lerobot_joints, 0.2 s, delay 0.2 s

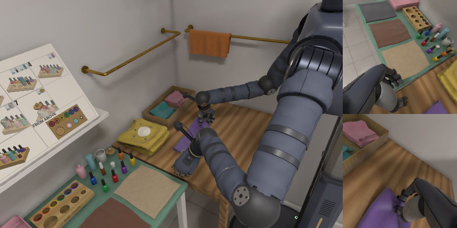R joints 23 5 -40 73 -8 -101 131, 502 -139 54, 15 15 -98, -7 -98 -16, 0, tips 17 35 124, 21 48 125, 7 48 124, -12 47 121, -28 49 109. L joints 11 58 -50 120 18 -63 152, 436 238 152, 41 -59 -69, -28 -80 52, 31, tips 15 -24 124, 21 -69 125, 4 -70 125, -13 -70 121, -28 -72 109. Torso joints 887. Base. Camera 99 824 858, 43 -70 -58, -88 -47 -8
{"right_j1.pos": 22.6, "right_j2.pos": 4.8, "right_j3.pos": -39.6, "right_j4.pos": 72.9, "right_j5.pos": -8.0, "right_j6.pos": -100.7, "right_j7.pos": 131.0, "right_grip.pos": 0, "right_thumb_x.pos": 16.6, "right_thumb_y.pos": 34.6, "right_thumb_z.pos": 123.8, "right_index_x.pos": 21.4, "right_index_y.pos": 47.7, "right_index_z.pos": 124.8, "right_middle_x.pos": 7.3, "right_middle_y.pos": 47.5, "right_middle_z.pos": 124.4, "right_ring_x.pos": -12.5, "right_ring_y.pos": 47.2, "right_ring_z.pos": 121.2, "right_little_x.pos": -28.0, "right_little_y.pos": 49.4, "right_little_z.pos": 109.2, "left_j1.pos": 10.9, "left_j2.pos": 58.5, "left_j3.pos": -49.9, "left_j4.pos": 120.2, "left_j5.pos": 17.7, "left_j6.pos": -63.0, "left_j7.pos": 152.0, "left_grip.pos": 32, "left_thumb_x.pos": 15.1, "left_thumb_y.pos": -23.9, "left_thumb_z.pos": 124.2, "left_index_x.pos": 20.9, "left_index_y.pos": -69.3, "left_index_z.pos": 125.1, "left_middle_x.pos": 4.0, "left_middle_y.pos": -69.9, "left_middle_z.pos": 125.2, "left_ring_x.pos": -12.8, "left_ring_y.pos": -69.8, "left_ring_z.pos": 121.3, "left_little_x.pos": -27.8, "left_little_y.pos": -71.9, "left_little_z.pos": 108.9, "t1.pos": 887.0, "forward.pos": 0.0, "left.pos": 0.0, "turn_left.pos": 0.0}

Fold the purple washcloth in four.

{"right_j1.pos": 22.9, "right_j2.pos": 5.2, "right_j3.pos": -39.9, "right_j4.pos": 76.4, "right_j5.pos": -6.5, "right_j6.pos": -102.7, "right_j7.pos": 131.4, "right_grip.pos": 0, "right_thumb_x.pos": 20.4, "right_thumb_y.pos": 74.4, "right_thumb_z.pos": 101.5, "right_index_x.pos": 17.9, "right_index_y.pos": 24.3, "right_index_z.pos": 111.2, "right_middle_x.pos": 5.0, "right_middle_y.pos": 37.7, "right_middle_z.pos": 118.4, "right_ring_x.pos": -12.5, "right_ring_y.pos": 47.6, "right_ring_z.pos": 121.2, "right_little_x.pos": -27.9, "right_little_y.pos": 49.7, "right_little_z.pos": 109.2, "left_j1.pos": 10.8, "left_j2.pos": 58.4, "left_j3.pos": -49.9, "left_j4.pos": 120.1, "left_j5.pos": 17.6, "left_j6.pos": -62.9, "left_j7.pos": 152.0, "left_grip.pos": 32, "left_thumb_x.pos": 14.8, "left_thumb_y.pos": -23.4, "left_thumb_z.pos": 123.9, "left_index_x.pos": 21.4, "left_index_y.pos": -69.2, "left_index_z.pos": 124.9, "left_middle_x.pos": 4.1, "left_middle_y.pos": -69.7, "left_middle_z.pos": 125.1, "left_ring_x.pos": -13.1, "left_ring_y.pos": -70.0, "left_ring_z.pos": 122.0, "left_little_x.pos": -27.7, "left_little_y.pos": -72.0, "left_little_z.pos": 108.9, "t1.pos": 887.5, "forward.pos": 0.0, "left.pos": 0.0, "turn_left.pos": 0.0}
